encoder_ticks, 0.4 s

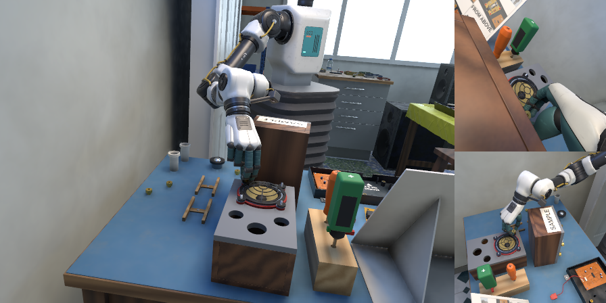R joints 15 44 93 36 -71 13, 506 -493 140, 0 -1 -100, 98 -18 0, 11, tips 14 34 124, 24 63 126, 6 58 124, -10 42 56, -22 42 51. Torso joints 391. Base. Camera 1092 -833 456, -84 41 -36, 41 91 7
2224,2551,3107,2461,1244,2193,11,14,34,124,24,63,126,6,58,124,-10,42,56,-22,42,51,391,0,0,2048

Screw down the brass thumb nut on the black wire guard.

2351,2587,2924,2803,1162,1607,16,14,33,123,24,64,125,6,61,124,-10,41,56,-21,41,51,391,0,0,2048
